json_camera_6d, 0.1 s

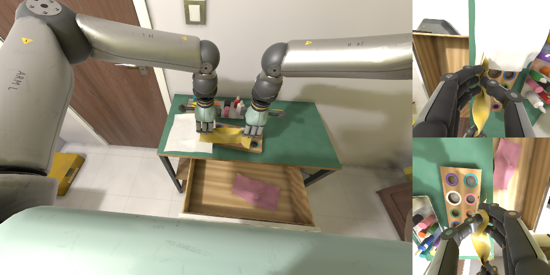R 178 -24 640, 0 56 83, -9 83 -56, 0, tips 0 -6 144, 23 4 145, 0 11 147, -23 5 145. L -2 -38 650, 1 56 83, 11 -83 55, 1, tips 0 7 143, 23 -5 145, 0 -11 147, -23 -6 146. Base. Head 5 56. Camera 1490, 0 -56 -83
{"right": {"position": [0.178, -0.024, 0.640], "rotation": [0.996, 0.074, -0.052, -0.090, 0.826, -0.556], "gripper": 0.000, "thumb": [0.000, -0.006, 0.144], "index": [0.023, 0.004, 0.145], "middle": [0.000, 0.011, 0.147], "ring": [-0.023, 0.005, 0.145]}, "left": {"position": [-0.002, -0.038, 0.650], "rotation": [-0.994, -0.086, 0.068, 0.109, -0.827, 0.552], "gripper": 0.001, "thumb": [0.000, 0.007, 0.143], "index": [0.023, -0.005, 0.145], "middle": [0.000, -0.011, 0.147], "ring": [-0.023, -0.006, 0.146]}, "base": [0.000, 0.000, 0.000], "head": [0.088, 0.977]}

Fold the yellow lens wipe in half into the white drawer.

{"right": {"position": [0.191, 0.001, 0.627], "rotation": [0.996, 0.073, -0.053, -0.090, 0.824, -0.559], "gripper": 0.000, "thumb": [0.000, -0.002, 0.142], "index": [0.023, 0.004, 0.145], "middle": [0.000, 0.006, 0.145], "ring": [-0.023, 0.005, 0.145]}, "left": {"position": [0.012, -0.013, 0.636], "rotation": [-0.994, -0.085, 0.069, 0.109, -0.826, 0.553], "gripper": 0.000, "thumb": [0.000, 0.004, 0.142], "index": [0.023, -0.006, 0.145], "middle": [0.000, -0.005, 0.145], "ring": [-0.023, -0.005, 0.145]}, "base": [0.000, 0.000, 0.000], "head": [0.088, 0.977]}
